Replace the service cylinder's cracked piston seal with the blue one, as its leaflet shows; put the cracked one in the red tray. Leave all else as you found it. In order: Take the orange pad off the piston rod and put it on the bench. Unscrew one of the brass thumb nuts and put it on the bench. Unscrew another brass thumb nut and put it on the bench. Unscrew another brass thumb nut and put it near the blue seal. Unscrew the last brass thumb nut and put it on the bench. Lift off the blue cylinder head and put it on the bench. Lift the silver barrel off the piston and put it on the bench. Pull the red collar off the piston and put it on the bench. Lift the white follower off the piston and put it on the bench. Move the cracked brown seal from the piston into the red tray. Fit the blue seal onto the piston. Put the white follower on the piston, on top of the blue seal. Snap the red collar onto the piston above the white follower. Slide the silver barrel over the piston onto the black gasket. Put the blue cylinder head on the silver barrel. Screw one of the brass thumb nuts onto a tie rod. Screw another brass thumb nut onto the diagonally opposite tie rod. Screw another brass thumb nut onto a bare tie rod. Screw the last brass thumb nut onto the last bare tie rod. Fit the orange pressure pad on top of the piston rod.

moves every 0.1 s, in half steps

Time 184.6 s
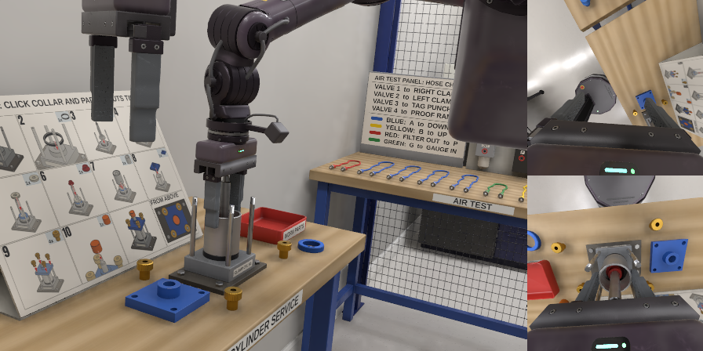C512 R486563465500600500453500412056e541460502 L464516381500600500449500586110e486438310

R502498500500500502490
hold
R504500500500500500500
hold
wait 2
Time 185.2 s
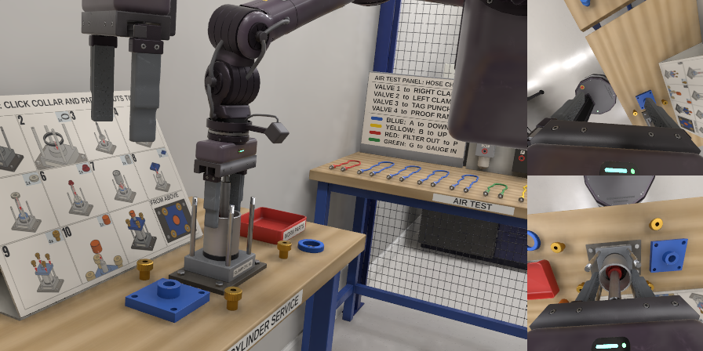C512 R486563465500600500453500412056e541460502 L464516381500600500449500586110e486438310

hold
R504470502
R504442502
R502426500
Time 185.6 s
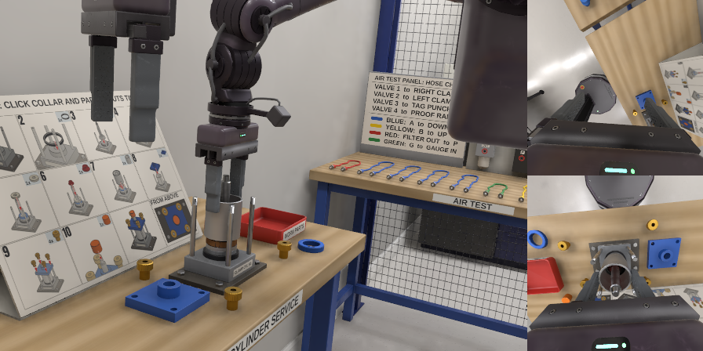C512 R486555465500600500453500412056e543457503 L464516381500600500449500586110e486438310

R504422498
R502422500
R502424502e511448491
R504422500e511438485
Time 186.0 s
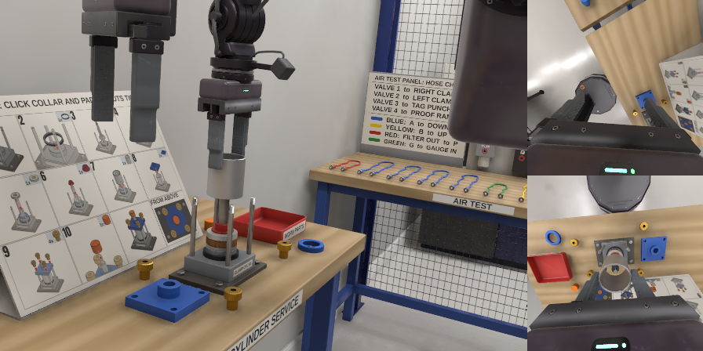C512 R486538465500600500453500412056e546447503 L464516381500600500449500586110e486439310

R506424505e517436485
R517438530500494500500e530452501
R529460557500490500500e544474522
R537496578500488500500e545498534
